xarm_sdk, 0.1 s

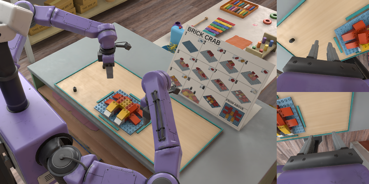R 411 -246 140, 0 0 -100, 11 -99 0, 60. L 508 155 82, 0 -1 -100, -59 -81 0, 30. Base. Camera -112 -772 1004, 47 55 -68, 76 -65 0
right.set_servo_cartesian([411.3, -246.1, 140.2, -179.9, -0.2, 6.3])
right.set_gripper_position(545)
left.set_servo_cartesian([508.4, 155.2, 82.1, 179.8, -0.3, -36.1])
left.set_gripper_position(274)
base.move(0.0, 0.0, 0.0)

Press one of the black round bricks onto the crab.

right.set_servo_cartesian([411.5, -246.2, 140.0, -180.0, -0.2, 6.3])
left.set_servo_cartesian([539.8, 233.5, 80.9, 180.2, 0.2, -51.6])
